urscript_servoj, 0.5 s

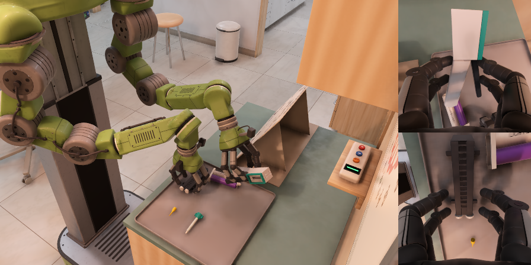R joints -35 -22 72 59 55 -136 87, 401 44 787, -1 8 -100, 100 0 -1, 50, tips 18 -33 146, 18 33 147, -18 33 147, -18 -33 147. L joints -8 -33 84 64 160 93 -121, 575 93 882, 57 -22 -79, -24 -97 10, 34, tips 18 25 146, 18 -25 146, -18 -33 146, -18 33 146. Torso joints 621. Base. Camera 850 -582 1597, -43 66 -61, 83 55 0
servoj([-0.6026, -0.3854, 1.2629, 1.0297, 0.9624, -2.3695, 1.5160]) # right
rq_move(154) # right
set_thumb([0.018, -0.033, 0.146]) # right
set_index([0.018, 0.033, 0.147]) # right
set_middle([-0.018, 0.033, 0.147]) # right
set_ring([-0.018, -0.033, 0.147]) # right
servoj([-0.1419, -0.5712, 1.4639, 1.1096, 2.7943, 1.6295, -2.1117]) # left
rq_move(186) # left
set_thumb([0.018, 0.025, 0.146]) # left
set_index([0.018, -0.025, 0.146]) # left
set_middle([-0.018, -0.033, 0.146]) # left
set_ring([-0.018, 0.033, 0.146]) # left
set_torso([0.621])
set_base([0.000, 0.000, 0.0000])

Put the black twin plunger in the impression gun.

servoj([-0.6043, -0.3867, 1.2460, 1.0379, 0.9457, -2.3469, 1.5006]) # right
servoj([-0.1444, -0.5719, 1.4643, 1.1121, 2.7924, 1.6302, -2.1096]) # left
rq_move(216) # left
set_thumb([0.018, -0.003, 0.134]) # left
set_index([0.018, 0.016, 0.124]) # left
set_middle([-0.018, 0.010, 0.128]) # left
set_ring([-0.018, -0.008, 0.128]) # left
set_base([0.000, 0.000, -0.0001])
